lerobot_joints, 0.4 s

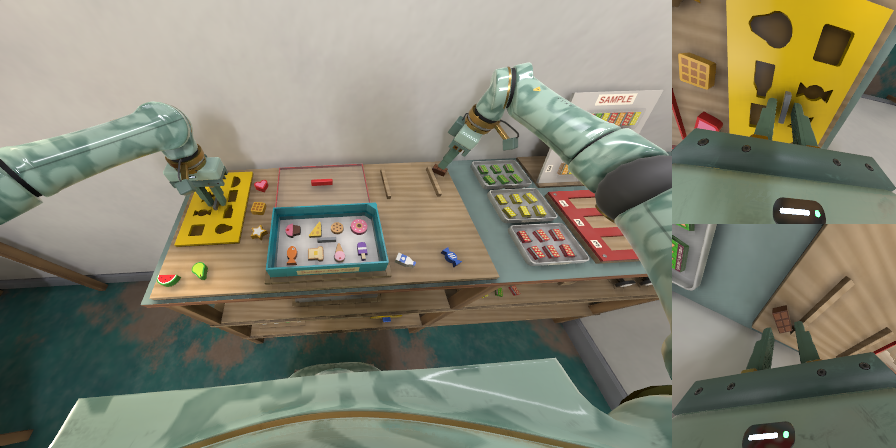R joints 81 40 -66 56 -130 97 112, 641 -352 62, 13 16 -98, -77 64 0, 30. L joints 88 44 -89 83 112 -98 69, 557 280 38, 0 0 -100, 0 100 0, 22. Torso joints 284. Base. Camera 159 -5 487, 56 -4 -83, -7 -100 0
{"right_j1.pos": 80.5, "right_j2.pos": 40.3, "right_j3.pos": -66.4, "right_j4.pos": 56.4, "right_j5.pos": -130.2, "right_j6.pos": 97.4, "right_j7.pos": 112.1, "right_grip.pos": 27, "left_j1.pos": 87.7, "left_j2.pos": 44.1, "left_j3.pos": -89.1, "left_j4.pos": 83.0, "left_j5.pos": 112.4, "left_j6.pos": -98.3, "left_j7.pos": 69.4, "left_grip.pos": 20, "t1.pos": 283.9, "forward.pos": 0.0, "left.pos": 0.0, "turn_left.pos": 0.0}

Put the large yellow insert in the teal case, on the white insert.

{"right_j1.pos": 80.5, "right_j2.pos": 40.3, "right_j3.pos": -66.3, "right_j4.pos": 56.3, "right_j5.pos": -130.2, "right_j6.pos": 97.4, "right_j7.pos": 112.1, "right_grip.pos": 27, "left_j1.pos": 87.7, "left_j2.pos": 44.3, "left_j3.pos": -89.1, "left_j4.pos": 83.5, "left_j5.pos": 112.2, "left_j6.pos": -98.2, "left_j7.pos": 69.3, "left_grip.pos": 0, "t1.pos": 283.9, "forward.pos": 0.0, "left.pos": 0.0, "turn_left.pos": 0.0}
